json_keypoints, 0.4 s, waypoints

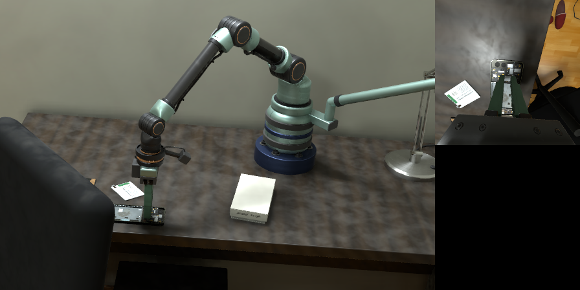R 504 -8 21, 0 0 -100, 71 71 0, 13. Camera 1483 1115 990, -65 -60 -46, -71 70 8
{"arm": {"points": [503.3, -8.2, 140.7, 492.0, -19.8, 20.6, 515.3, 3.5, 20.7]}}

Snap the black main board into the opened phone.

{"arm": {"points": [503.2, -7.8, 137.9, 493.3, -18.0, 17.8, 513.9, 2.5, 17.9]}}
